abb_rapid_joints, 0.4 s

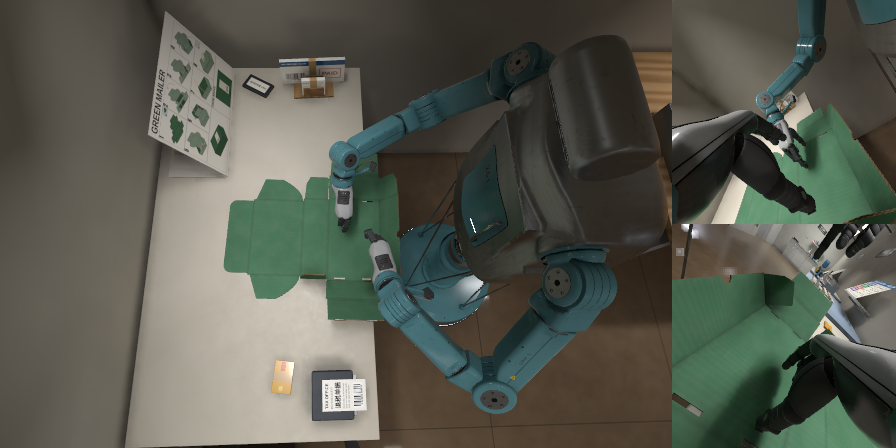R joints 34 15 -39 76 62 -70 -59, 451 -56 30, 0 3 -100, 9 100 3, 52, tips 14 -1 125, 16 88 126, 6 44 75. L joints 23 40 -28 120 77 -66 -35, 381 105 189, 7 -28 -96, -22 93 -28, 89, tips 15 6 124, 21 -95 127, 4 -99 125. Torso joints 382. Base. Camera 520 364 1218, -3 -32 -95, -100 2 3
T_ROB_R: MoveAbsJ [34.1,15.4,-39.2,76.2,62.0,-69.6,-58.6], vmax, fine, tool0;
T_ROB_R: g_MoveTo 51.7;
T_ROB_R: Set_thumb [14.3,-0.6,124.6];
T_ROB_R: Set_index [15.8,88.2,126.2];
T_ROB_R: Set_middle [6.0,43.9,74.7];
T_ROB_L: MoveAbsJ [22.9,39.9,-27.7,119.9,76.9,-66.0,-34.8], vmax, fine, tool0;
T_ROB_L: g_MoveTo 88.6;
T_ROB_L: Set_thumb [15.3,6.3,124.2];
T_ROB_L: Set_index [20.6,-95.4,127.2];
T_ROB_L: Set_middle [4.1,-99.1,125.1];
Set_torso [382.5];
Set_base [0.0,0.0,0.0];

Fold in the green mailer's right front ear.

T_ROB_R: MoveAbsJ [23.3,27.6,-29.5,105.8,57.1,-73.7,-34.4], vmax, fine, tool0;
T_ROB_R: g_MoveTo 31.8;
T_ROB_R: Set_thumb [16.1,15.3,108.4];
T_ROB_R: Set_index [15.2,81.5,112.8];
T_ROB_R: Set_middle [6.0,43.9,74.5];
T_ROB_L: MoveAbsJ [35.7,30.6,-37.5,111.7,65.9,-74.6,-25.7], vmax, fine, tool0;
T_ROB_L: g_MoveTo 73.4;
T_ROB_L: Set_thumb [15.4,-2.9,124.3];
T_ROB_L: Set_index [20.7,-90.8,125.5];
T_ROB_L: Set_middle [4.1,-90.9,125.1];
Set_base [-0.1,0.0,0.0];
